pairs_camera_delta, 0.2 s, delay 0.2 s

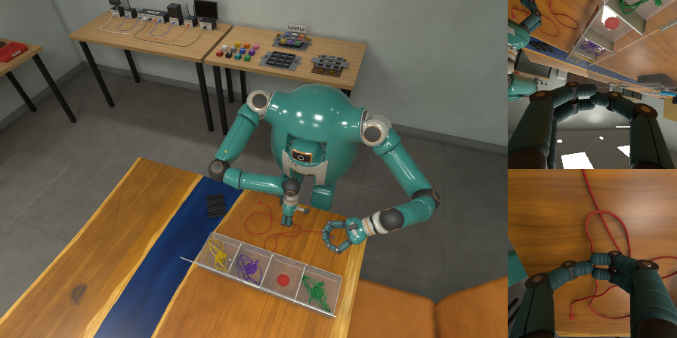R 157 230 1425, 4 68 73, -41 68 -61, 0, tips 0 -8 128, 12 6 130, -12 6 130. L 242 246 1109, -83 37 42, 9 83 -55, 0, tips 0 6 129, 12 -3 130, -12 -3 130. Base. Camera 2017, -4 -66 -75

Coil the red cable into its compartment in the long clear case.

R: position x=+26 y=+2 z=+5 rotation rx=-1.9 ry=-0.7 rz=+0.5 grip=+19 thumb thumb_x=+0 thumb_y=-10 thumb_z=+1 index index_x=+0 index_y=+12 index_z=+1 middle middle_x=+0 middle_y=+11 middle_z=+1 | L: position x=+0 y=+0 z=+0 thumb thumb_x=+0 thumb_y=+0 thumb_z=-1 index index_x=+0 index_y=+0 index_z=+0 middle middle_x=+0 middle_y=+0 middle_z=+0 | base forward=+0 left=+0 turn_left=+0.0
